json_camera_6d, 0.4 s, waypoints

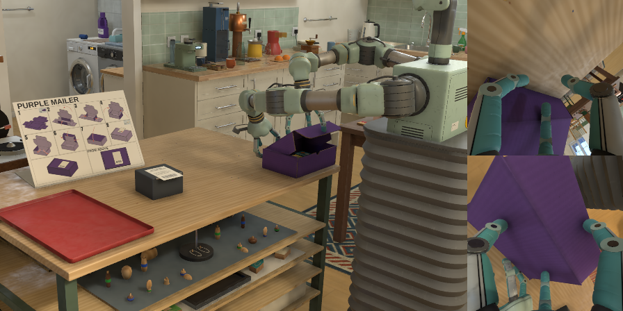R 274 -99 2139, 13 98 15, -24 18 -95, 132, tips 0 -74 147, 64 37 146, -65 37 147. L 123 -30 2235, 25 72 65, -52 -47 71, 60, tips 0 38 147, 33 -19 146, -33 -17 147. Base. Camera 1587, 3 -95 -30
{"right": {"position": [0.274, -0.099, 2.139], "rotation": [0.961, -0.090, -0.263, -0.244, 0.178, -0.953], "gripper": 0.132, "thumb": [0.000, -0.074, 0.147], "index": [0.064, 0.037, 0.146], "middle": [-0.065, 0.037, 0.147]}, "left": {"position": [0.123, -0.030, 2.235], "rotation": [-0.819, 0.514, -0.256, -0.519, -0.471, 0.714], "gripper": 0.060, "thumb": [0.000, 0.038, 0.147], "index": [0.033, -0.019, 0.146], "middle": [-0.033, -0.017, 0.147]}, "base": [0.000, 0.000, 0.000]}

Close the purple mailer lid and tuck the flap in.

{"right": {"position": [0.275, -0.092, 2.142], "rotation": [0.971, 0.038, -0.236, -0.238, 0.252, -0.938], "gripper": 0.107, "thumb": [0.000, -0.063, 0.147], "index": [0.051, 0.030, 0.147], "middle": [-0.053, 0.030, 0.147]}, "left": {"position": [0.124, -0.029, 2.235], "rotation": [-0.821, 0.511, -0.256, -0.517, -0.473, 0.714], "gripper": 0.061, "thumb": [0.000, 0.039, 0.147], "index": [0.033, -0.019, 0.146], "middle": [-0.033, -0.022, 0.147]}, "base": [0.000, 0.000, 0.000]}
